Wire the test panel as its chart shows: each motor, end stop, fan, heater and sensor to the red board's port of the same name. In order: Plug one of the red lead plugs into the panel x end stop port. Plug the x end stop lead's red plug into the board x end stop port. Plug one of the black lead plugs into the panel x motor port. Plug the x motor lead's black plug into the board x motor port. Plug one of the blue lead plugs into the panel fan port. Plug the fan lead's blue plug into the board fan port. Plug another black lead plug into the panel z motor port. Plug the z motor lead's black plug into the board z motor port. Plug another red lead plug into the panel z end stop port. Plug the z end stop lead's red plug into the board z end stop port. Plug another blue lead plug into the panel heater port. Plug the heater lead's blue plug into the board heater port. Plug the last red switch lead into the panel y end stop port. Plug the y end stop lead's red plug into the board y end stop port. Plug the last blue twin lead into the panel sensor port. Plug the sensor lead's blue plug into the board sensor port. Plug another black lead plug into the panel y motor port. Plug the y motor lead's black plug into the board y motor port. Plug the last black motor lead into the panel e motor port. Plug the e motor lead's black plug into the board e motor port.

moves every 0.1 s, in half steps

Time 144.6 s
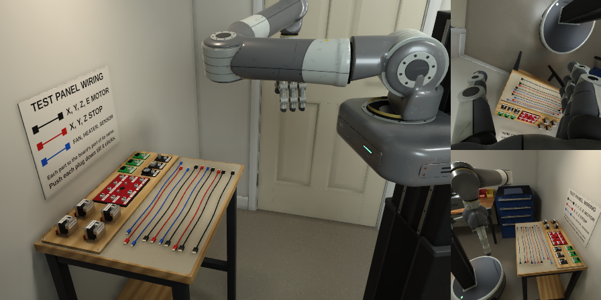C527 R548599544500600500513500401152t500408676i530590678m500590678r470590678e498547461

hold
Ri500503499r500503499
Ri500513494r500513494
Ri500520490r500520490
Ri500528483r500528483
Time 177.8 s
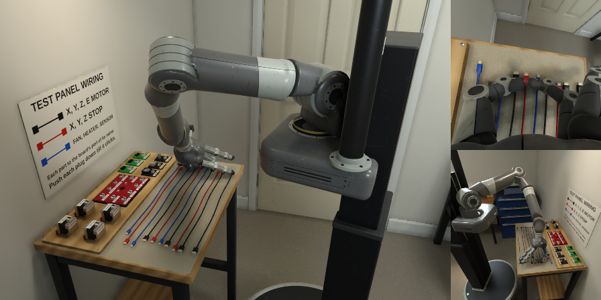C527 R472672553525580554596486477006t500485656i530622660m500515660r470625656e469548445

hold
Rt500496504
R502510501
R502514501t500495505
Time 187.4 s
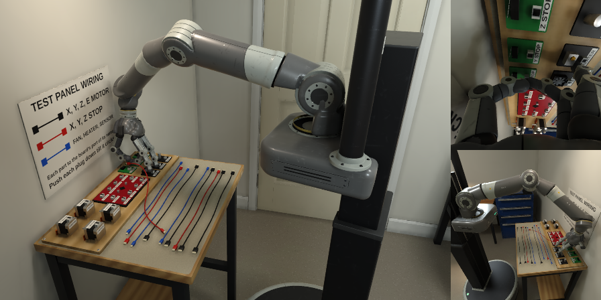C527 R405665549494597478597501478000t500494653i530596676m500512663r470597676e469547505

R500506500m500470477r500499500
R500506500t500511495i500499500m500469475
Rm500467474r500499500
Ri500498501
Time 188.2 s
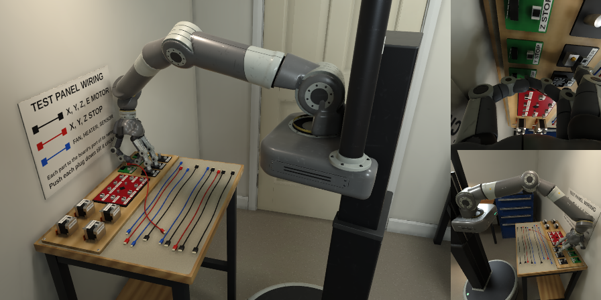C527 R405666549496598478597499477000t500494653i530596676m500511664r470594676e469548505

R501504498m500467473
hold
R503506499
R503510499
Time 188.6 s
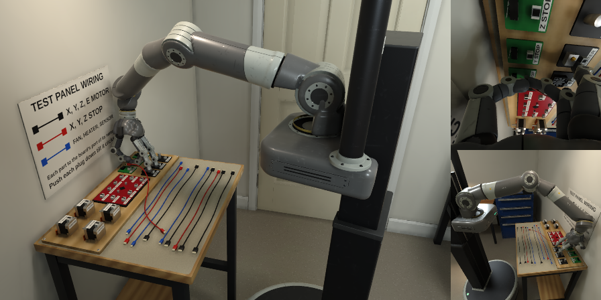C527 R405666549496598478597499478000t500494653i530596676m500511664r470594676e469549505

R503514499
R503514499
hold
R503512499
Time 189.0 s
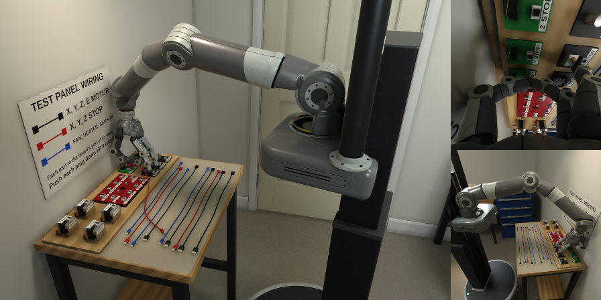C527 R405666549498598479597497478000t500494653i530596676m500511664r470594676e469550505

hold
hold
R503502499
R503496499
R500496500
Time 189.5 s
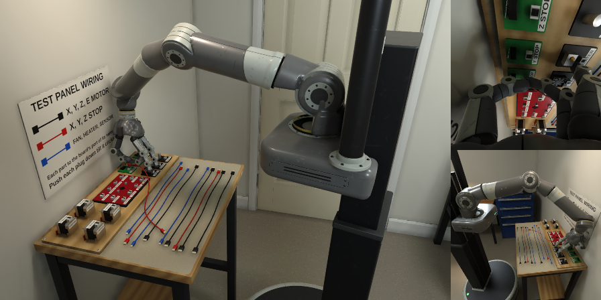C527 R405666549497598478597498478000t500494653i530595676m500511664r470594676e469549505

hold
Rt500510496i500498501m500471478r500499501
Rt500507497m500475481
R500498500t500510496i500499501m500471477
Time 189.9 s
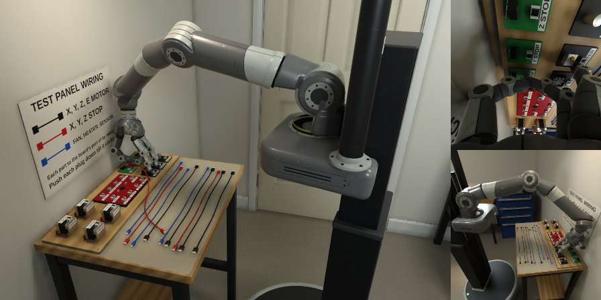C527 R405665549496598478597499478000t500494653i530595676m500512664r470594677e469548505

R503484499t500512494m500468474
R509470500t500511495m500469475
R535462502t500508497i500497501m500473480r500498501
R562464507t500505499i500496501m500478485r500495502
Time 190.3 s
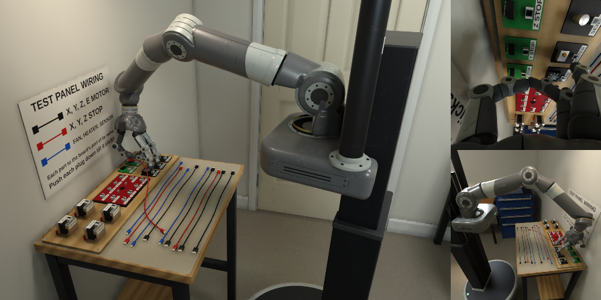C527 R409660549495597478597500478000t500494653i530594677m500512664r470593677e471542503

R574472509504506493500t500503500i500497501m500481487r500497501
R574482509511514483500t500504500i500501500m500480486r500501499
R569488506515518476500t500506498i500503499m500477483
R566490507516520474500t500508497m500474481r500504498
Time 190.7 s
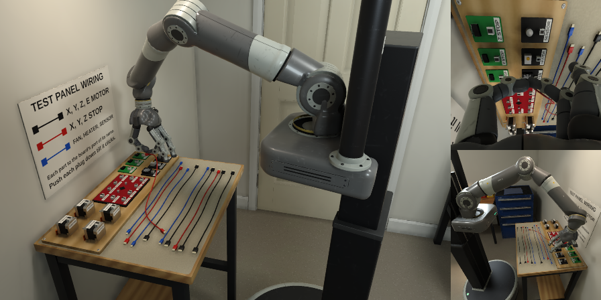C527 R425656551503599485595493469000t500494654i530592678m500512664r470592677e472532496

R567490510517520475500t500510496m500472478
R567492510517520475500t500511494i500501499m500469475
R565496509518520473500t500513494m500467473
R566504512516520472500e490516468
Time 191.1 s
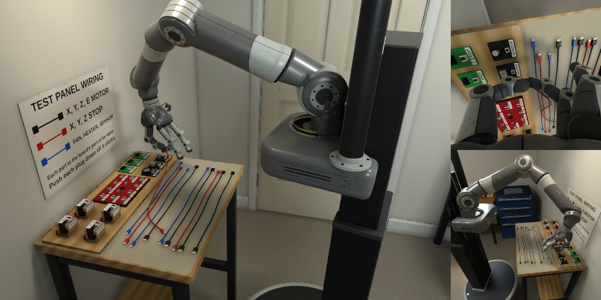C527 R440654553519598495586481453000t500494653i530594677m500512664r470594676e471531487

R565510513516520472500e489522474
R565516513518520473500
R562522511517520475500t500512493
R559526512517520475500
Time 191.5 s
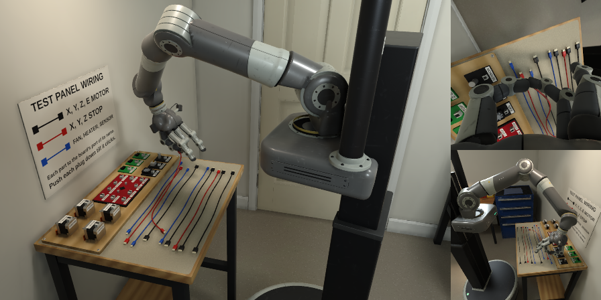C527 R455657556537593503573473437000t500494653i530594676m500512664r470594676e468537482

R562528516517520475500
R562528516517518475500
R560530515517518475500
R556528513515518476500
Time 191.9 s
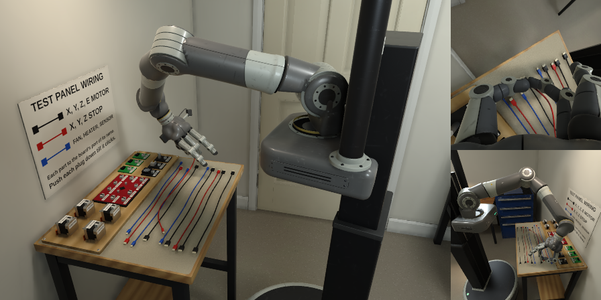C527 R468663559554584507557470424000t500494653i530594676m500512664r470594676e464549480

R546522510509512487500
R536516509
R520518506501500498500
R506522501
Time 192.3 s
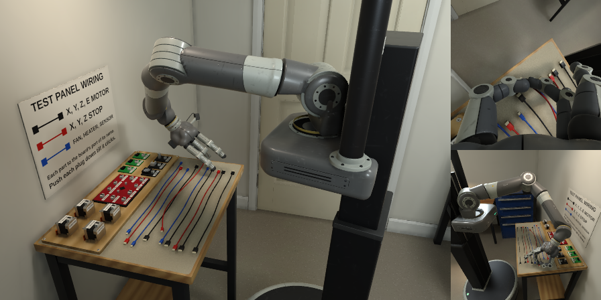C527 R476668561560580507551469420000t500494653i530594676m500512664r470594676e463555481

R500522500
R500516500
R500508500
hold
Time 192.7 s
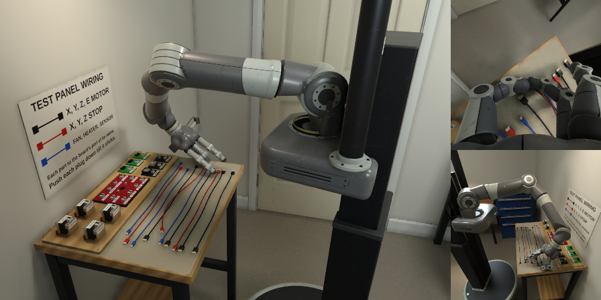C527 R477671561560580507551469420000t500494653i530594676m500512664r470594676e463557481

hold
hold
hold
hold
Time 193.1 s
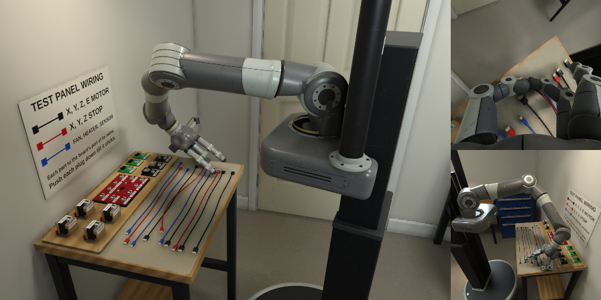C527 R476671561560580507551469420000t500494653i530594676m500512664r470594676e463557481

hold
Rt500511494i500502499m500468474r500502499
Rt500504498i500512494m500478483r500512494
Rt500494502i500520489m500494492r500523487
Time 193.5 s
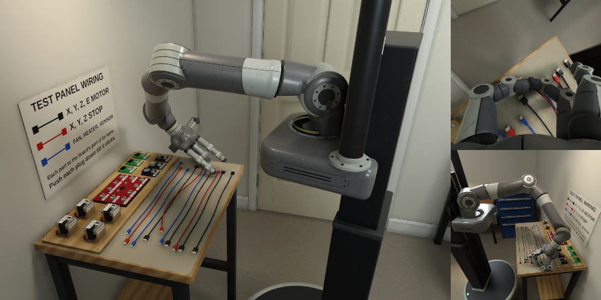C527 R476671561560580507551469420000t500494654i530597675m500512664r470597675e463557481

Rt500489504i500523486m500503496r500522487
Rt500489505i500519487m500504496r500516489
Rt500489506i500512490m500503496r500511491
hold
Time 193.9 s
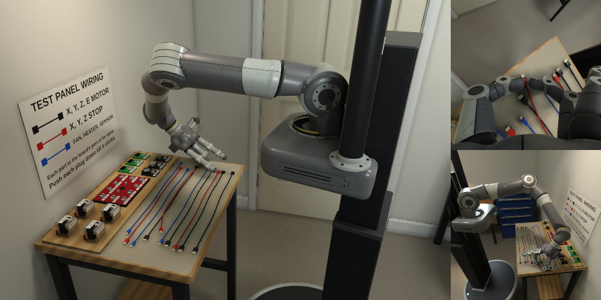C527 R476671561560580507551469420007t500484657i530623659m500515660r470620660e463557481

Rt500499501m500501500
Ri500503497m500500501
Rt500502499i500503497m500499501
Ri500503497
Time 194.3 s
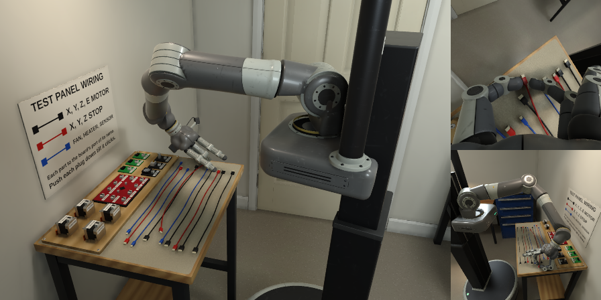C527 R476671561560580507551469420010t500482658i530620661m500516660r470624657e463557481

hold
R500498500i500506495
R500494500
R500490500498494504500i500507493
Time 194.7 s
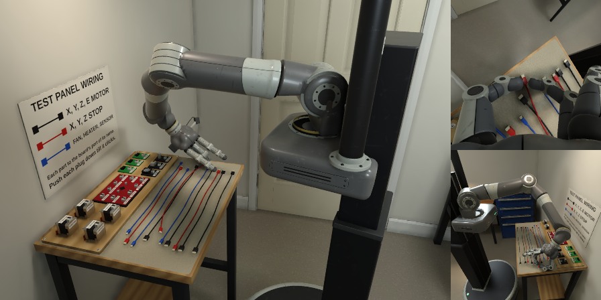C527 R476671561560580507551469420008t500483658i530620661m500515660r470624657e463557481

R501488498495484511500i500503497
R503486499492476516500i500502498
R503486499491472518500
R503488499491472518500i500504496
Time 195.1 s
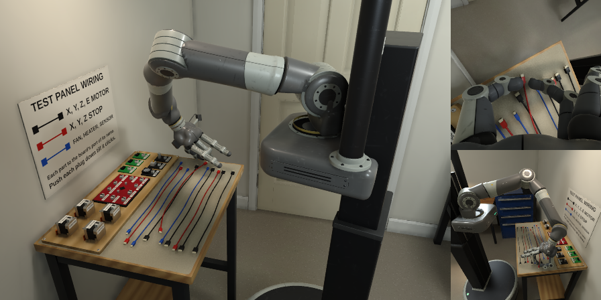C527 R477668561550586512567471431008t500483658i530622659m500515660r470624657e464548478

R503488499491472518500
R503488499489472517500
R503488499489472517500i500503497
R502488496491472518500i500503497
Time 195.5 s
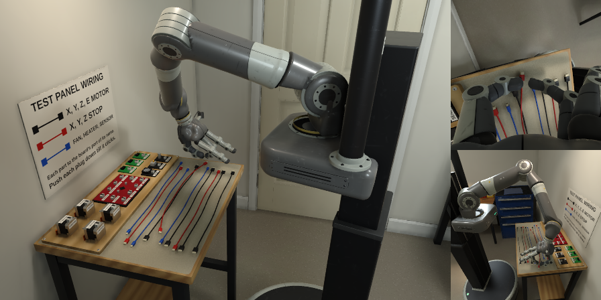C527 R477666561535593514583476450008t500483658i530621660m500515660r470624657e468535480

R501490494491474518500
R502492492491474518500
R502496492489472517500i500503497
R500498491489472517500e543442556
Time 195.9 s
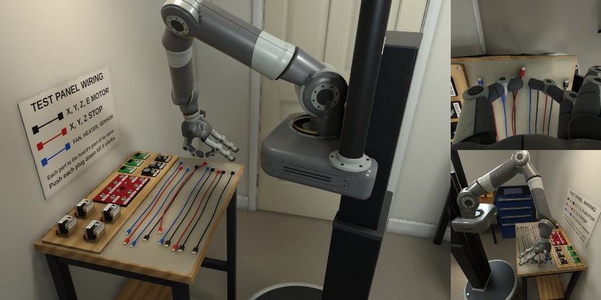C527 R476664559519597513594485470008t500483658i530621661m500515660r470624657e475523486

R500498491488472519500e548444563
R500498491491476518500i500503497e545454557
R499500488494482512500
R497500489496488507500i500503497
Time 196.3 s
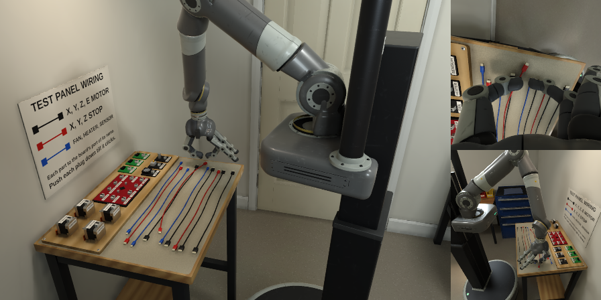C527 R476664557506599509599495488008t500483658i530619662m500515660r470624657e484513497

Ri500503497
Ri500506494
hold
R500500500
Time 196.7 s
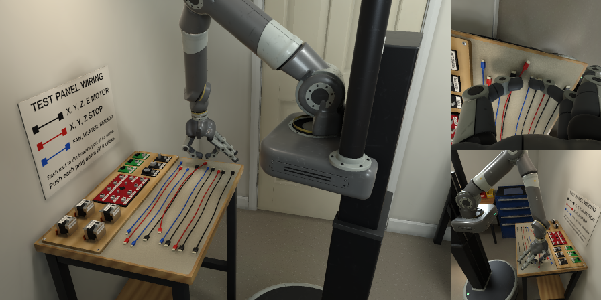C527 R476664556504600509599497491008t500483658i530618663m500515660r470624657e485512498

hold
hold
hold
hold
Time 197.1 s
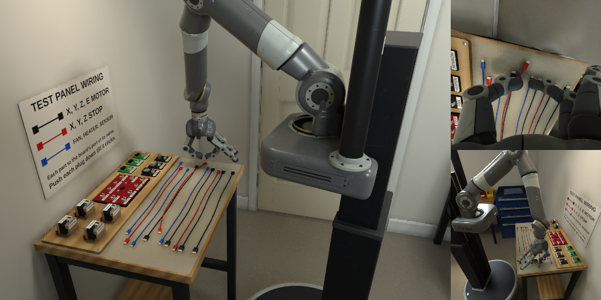C527 R476664556504600509599497491008t500483658i530619662m500515660r470624657e485512498

hold
hold
hold
hold
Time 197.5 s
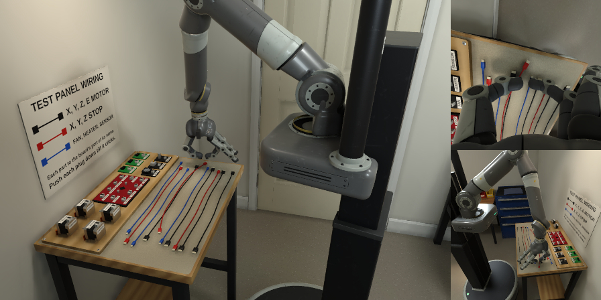C527 R476664556504600509599496490008t500483658i530619662m500515660r470624657e485512498

hold
hold
R500504500509508496500
R501508503521518490500
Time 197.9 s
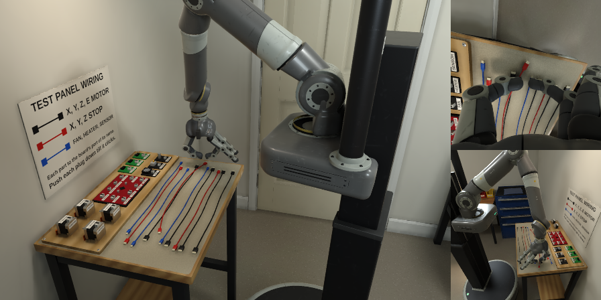C527 R476665557506599511599496488008t500483658i530619662m500515660r470624657e484513496

R497510501525522486500
R496510503525522486500
R499510506527522487500
R499508506527522487500
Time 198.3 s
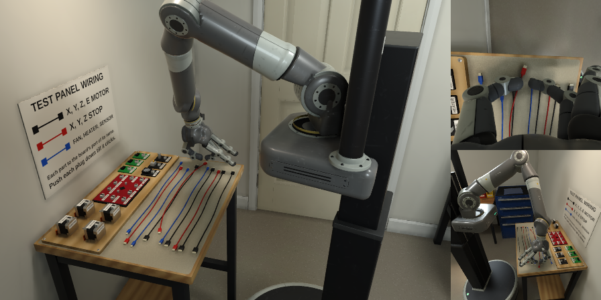C527 R476667558519595527595490470008t500483658i530619662m500515660r470624657e473526476

R498508504527522487500
R498510504527522487500
R497512505527522487500
R497512505524520488500
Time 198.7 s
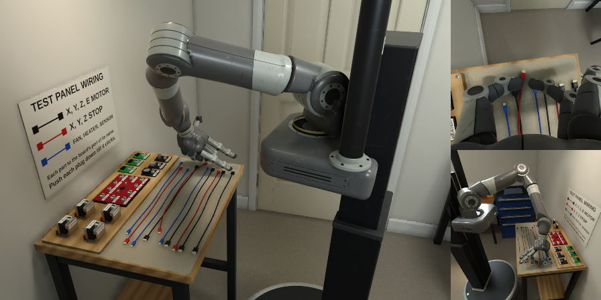C527 R476669559533586540587489452008t500483658i530619662m500515660r470624657e466546457

R499516506516512490500
R501522507507506495500
R502520505503502499500
R501514503
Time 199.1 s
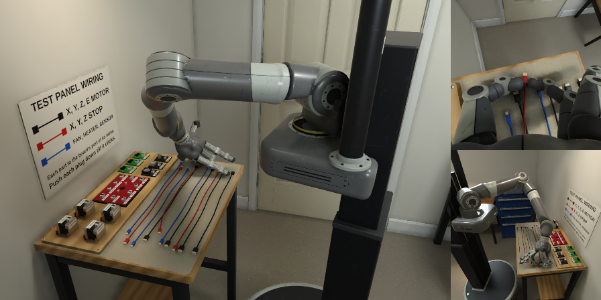C527 R476673560540581544583489446008t500483658i530619662m500515660r470624657e465557453

hold
hold
Rt500504500m500496500
Rm500495500
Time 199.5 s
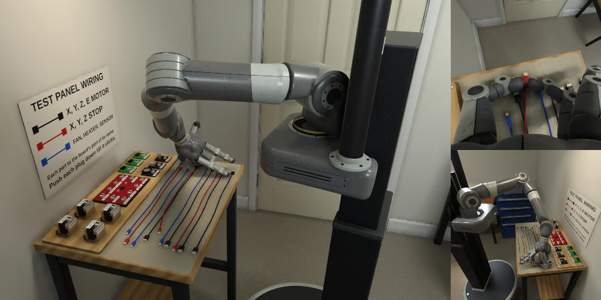C527 R476673560539581544583489446005t500485658i530619662m500513660r470624657e465557453

Rt500504500m500495500
Rt500499500m500499500
Rt500501499i500504497m500497498r500497503
Ri500501499r500494505
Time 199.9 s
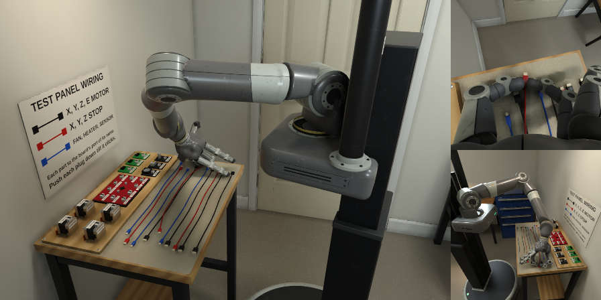C527 R476673560539581544583489446003t500485658i530620661m500512660r470623658e465557453

Rt500502499i500499500m500497498r500493506
Ri500497502r500492506
Ri500494504r500492506
Ri500493505
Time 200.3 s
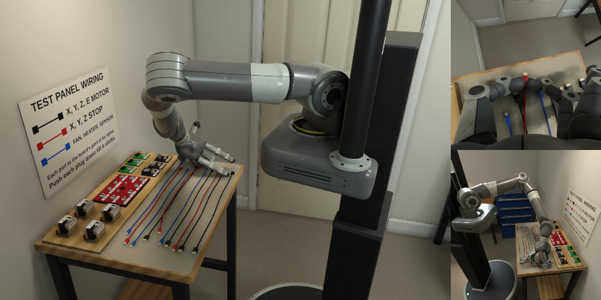C527 R476673560540581544583488446003t500485658i530616664m500511660r470619662e465557453

hold
Rt500503499i500497502m500496498r500493505
R499494502t500506497i500498502m500491495
R499486502i500497502m500490495r500492506
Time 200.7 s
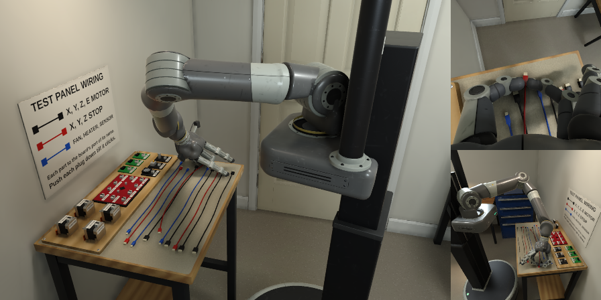C527 R476672560540581543583488446002t500485658i530612667m500511660r470615665e465557453

R500476500t500507496i500496503m500489494r500493505
R500470500t500508496i500496503r500493505
R500476500t500507496i500494504r500492505
R502486501t500506497i500494503m500491496r500492505
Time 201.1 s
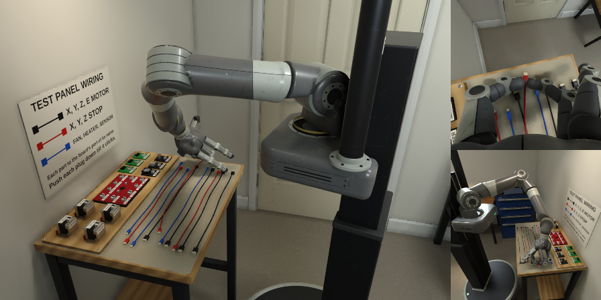C527 R476667560539581544583489446002t500486658i530607670m500511660r470607670e466553452

R500492500r500492504
Ri500495502r500494503
Rt500506496i500494503m500491495r500494503
Ri500493503r500495502
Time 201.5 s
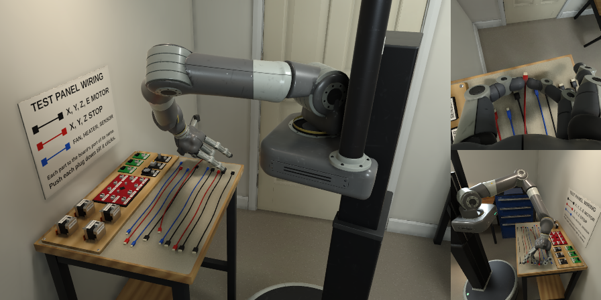C527 R476666560539581544583489446002t500485658i530599674m500511660r470598675e466553451

R502500505
R505494521
R505486534
R484470523
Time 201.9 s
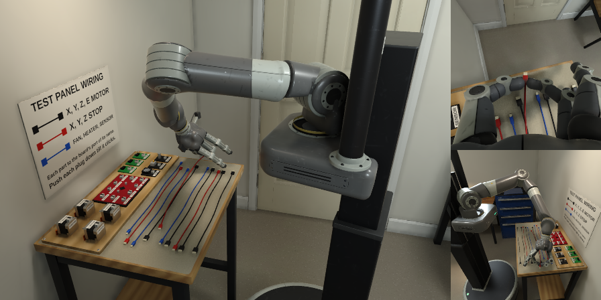C527 R476664565539581544583489446002t500485658i530595676m500511660r470595676e465552454

R460456500
R444454473491498504500
R441458461482496509500
R443460457475496514500t500507496
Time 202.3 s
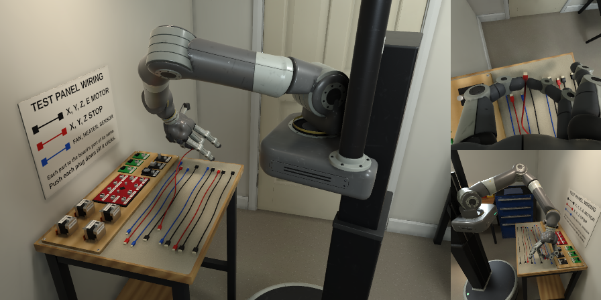C527 R464654559535586537585488449002t500485658i530595676m500511660r470595676e468543454

R443464457469496516500t500508495m500489493e525414544
R438468463467496517500t500509494m500487492
R432474470467496517500t500510494m500485491
R427484480467496517500t500511493m500483490
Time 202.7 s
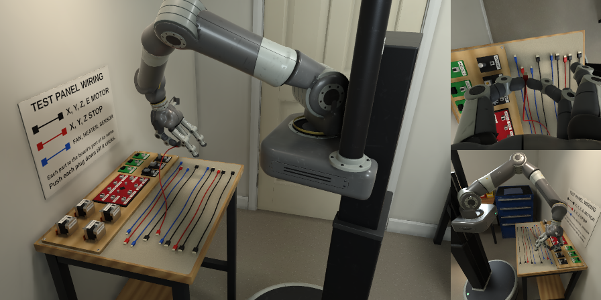C527 R450648551522596517588488454002t500486658i530595676m500511660r470595676e472528465

R423492487466496518500t500512492m500482488
R420498493466496518500r500499501
R420500495466494518500
R418500494468494519500
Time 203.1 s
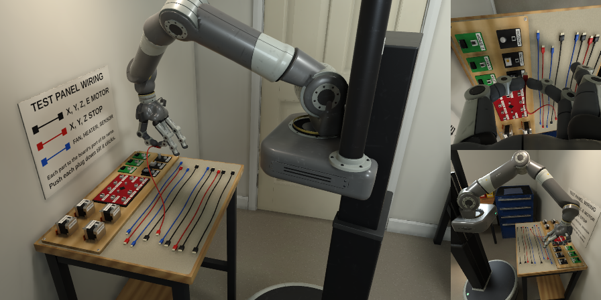C527 R434647549511599497591488460002t500486658i530595676m500511660r470595676e473526482

R420502495468496519500
R420502495465496520500
R419506496465496520500
R423516496466496518500
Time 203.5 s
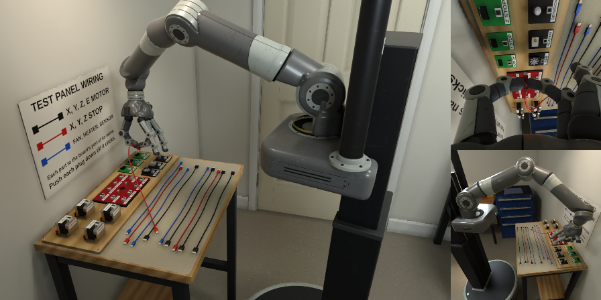C527 R414648547497595470594492466002t500486658i530595676m500511660r470594677e473533500

R431530494468496519500
R454546497473498518500
R478554500479498514500
R490544497486500509500
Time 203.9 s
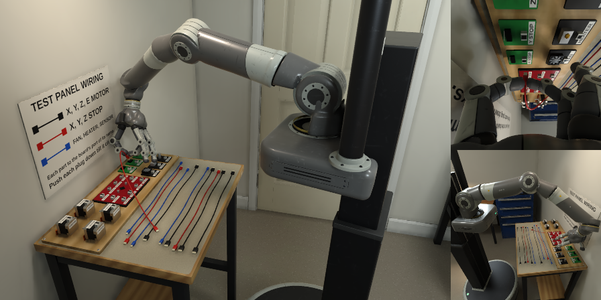C527 R405656546490589455595496470002t500486658i530595676m500511660r470594677e474548515

R495528497
R496514498
R497506501500500500500
hold
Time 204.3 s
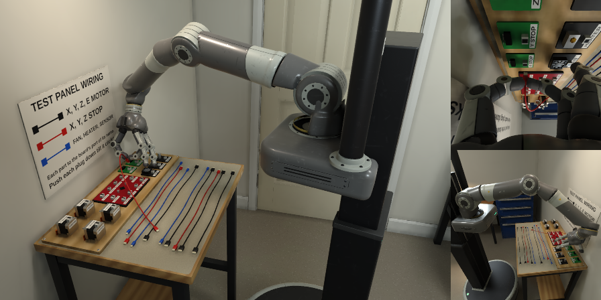C527 R405659546487587453595497469002t500486658i530595676m500511660r470594677e474550517

hold
R497502501
R497512501496498500500
R496524503493498501500
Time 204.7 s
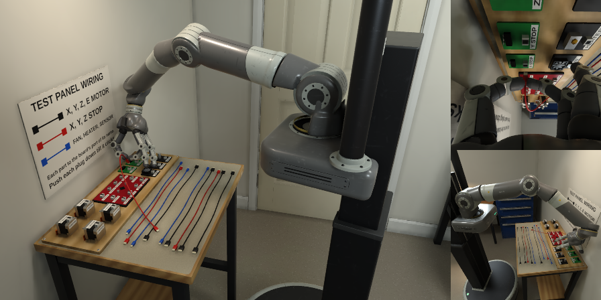C527 R405661546487587452595498470002t500486658i530595676m500511660r470594677e474551517

R496526503494498499500
R496520500
R493516496
R494516495
